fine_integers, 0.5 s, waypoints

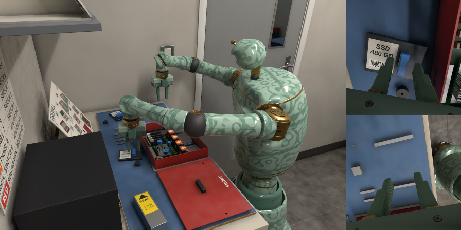R 532 -232 128, 0 -1 -100, -94 -35 0, 35. L 652 149 52, 0 1 -100, -99 -11 0, 32. Base. Camera 503 1087 703, -2 -89 -46, -100 2 1
53215,-23237,12779,25768,-17906,55,3468,65192,14887,5211,-23422,20905,99,3168,0,0,0

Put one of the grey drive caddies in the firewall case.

53210,-23221,12783,25773,-17913,74,3468,65263,14942,3673,-23416,20904,78,3168,5,-5,-4
